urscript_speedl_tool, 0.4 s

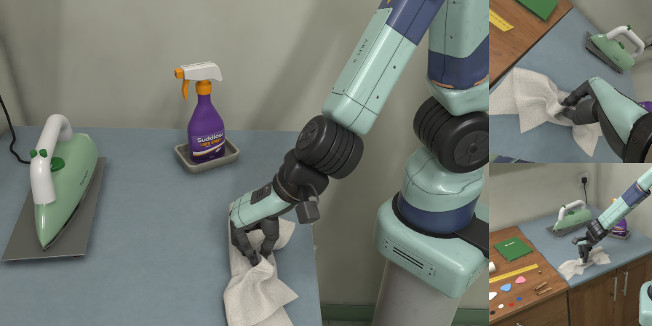R 19 605 596, 6 100 0, -99 6 12, 0, tips 16 37 125, 27 49 125, 9 52 126, -10 43 56, -22 42 51. Camera 635, 0 57 82, 100 0 0

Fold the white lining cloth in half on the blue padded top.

speedl(in_tool([-0.010, 0.106, 0.000, 0.01, 0.00, -0.11]), a=5)
rq_move(254)
set_thumb([0.000, 0.000, 0.000])
set_index([0.000, 0.000, 0.000])
set_middle([0.000, 0.000, 0.000])
set_ring([0.000, 0.000, 0.000])
set_little([0.000, 0.000, 0.000])
